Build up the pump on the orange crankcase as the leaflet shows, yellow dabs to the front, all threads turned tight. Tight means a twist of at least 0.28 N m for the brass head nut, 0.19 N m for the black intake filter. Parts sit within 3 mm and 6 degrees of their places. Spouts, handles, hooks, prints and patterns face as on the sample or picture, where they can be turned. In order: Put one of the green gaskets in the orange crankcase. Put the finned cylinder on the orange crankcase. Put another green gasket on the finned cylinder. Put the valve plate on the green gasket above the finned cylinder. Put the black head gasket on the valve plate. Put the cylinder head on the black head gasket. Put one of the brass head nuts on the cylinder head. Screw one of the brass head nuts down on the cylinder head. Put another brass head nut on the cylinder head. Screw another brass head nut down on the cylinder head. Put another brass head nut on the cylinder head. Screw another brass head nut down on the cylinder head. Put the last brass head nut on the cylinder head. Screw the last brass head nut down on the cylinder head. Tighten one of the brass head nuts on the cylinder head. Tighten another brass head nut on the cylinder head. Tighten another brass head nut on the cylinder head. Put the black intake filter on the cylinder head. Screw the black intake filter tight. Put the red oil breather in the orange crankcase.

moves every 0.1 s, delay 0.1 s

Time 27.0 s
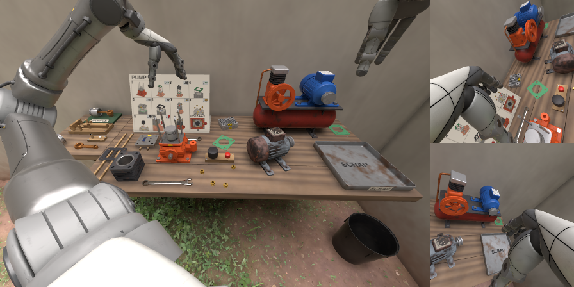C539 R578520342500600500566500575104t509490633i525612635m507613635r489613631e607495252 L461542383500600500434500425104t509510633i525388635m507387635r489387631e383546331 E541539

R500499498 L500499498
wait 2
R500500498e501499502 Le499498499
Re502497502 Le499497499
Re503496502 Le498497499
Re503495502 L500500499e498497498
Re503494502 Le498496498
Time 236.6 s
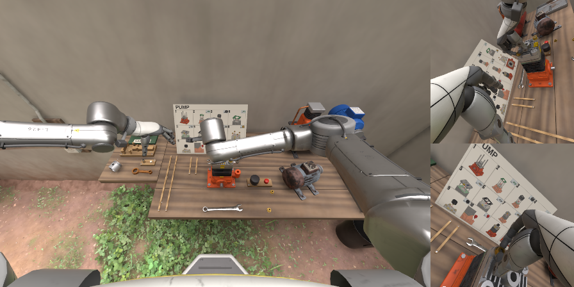C549 R499640363508599493510506599002t518538622i518565625m507547572r489545564e581580326 L441625353500600500421500439104t509510633i525389635m507387636r489387632e357541286 E500549

Rt501511496r500500498
Rt501512496i502485492r500500498e498504499
Rt501512496i502484491m500500499e497523491
Rt501513496i503483491m500500498r500501499e496541483
R500501498t501513496e492549478
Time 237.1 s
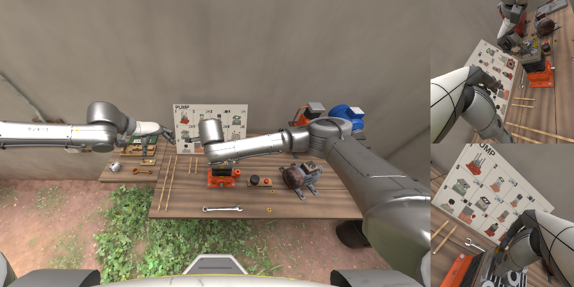C549 R499640363509599494511505599002t518538622i518564625m507548570r489545562e580583325 L441625353500600500421500439104t509510633i525389635m507387636r489387632e357541286 E500549

R500501498500500500500t501513496r500501499e488549476
R499501498t501513495e485546475
Rt501513495e484540477
Rt501513495
hold
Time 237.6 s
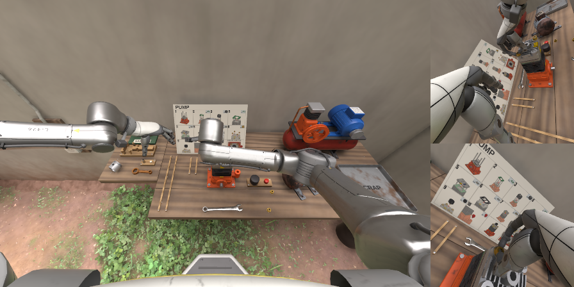C549 R499640363508599493511506599002t518538622i522564625m507548568r489547560e575606313 L441625353500600500421500439104t509510633i525389635m507387636r489387632e357541287 E500549

hold
Rt501507498i499490495
Rt500501500i500499500
Rt500499500i501500500
R500500498t500499500i501501500
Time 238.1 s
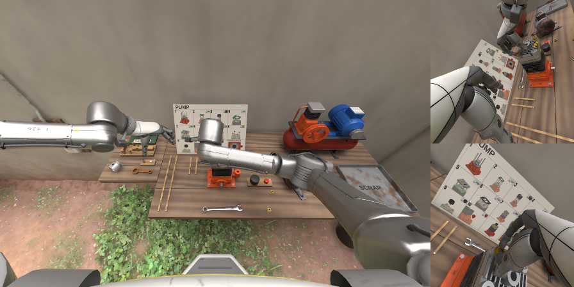C549 R499640363508599494511505599003t518538622i521565625m507548568r489547560e574607312 L441625353500600500421500439104t509510633i525389635m507387636r489387632e357541287 E500549

R502492498500499500500t500499500
R506483498500497500500t500499500i500502500
R521482499500491500500t499496500i500505500
R538489499500485501500t498492500i498508499m500499505r500498505
R552498499500481501500t499493500i497506499m500499506
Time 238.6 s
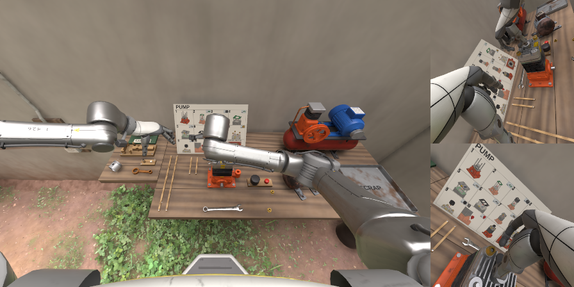C549 R505635363509599494503505600008t517535622i522569625m507548568r489547561e579606313 L441625353500600500421500439104t509510633i525389635m507387636r489387632e358541286 E500549

R557504498500479502500m499500506r500499506
R557508498500478502500i498500499m499500507r500499506
R556510498500478502500r500499505e564481468
R555511497500479501500m500500504e560476466
R555512495500479501500e555475464
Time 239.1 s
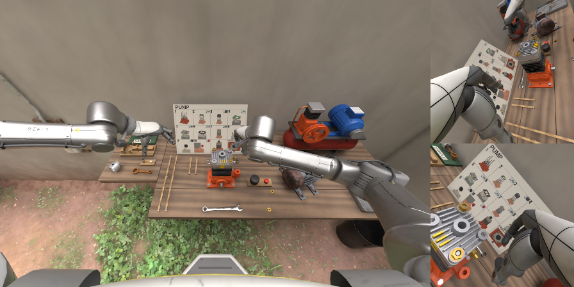C549 R531638363508600498465505594015t516529622i518573623m506547579r489544570e611600300 L441625353500600500421500439104t509510633i525389635m507387636r489387632e357541287 E500549

R554514490500479502500m500500501r500500501e550473463
R552516483500479502500
R547517475500479502500
R540518466500479502500
R530518458499479502500
